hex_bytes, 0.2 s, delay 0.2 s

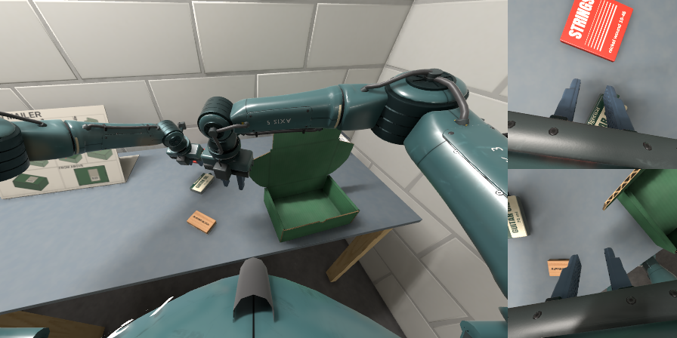R -56 345 322, 5 99 15, 96 0 -28, 34. L -235 439 524, 4 89 45, 99 1 -12, 34. Base. Head 0 42. Camera 509, 0 67 74, 100 0 0

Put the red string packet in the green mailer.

800800800800800800B0B800800800800800800B158459817AD800800
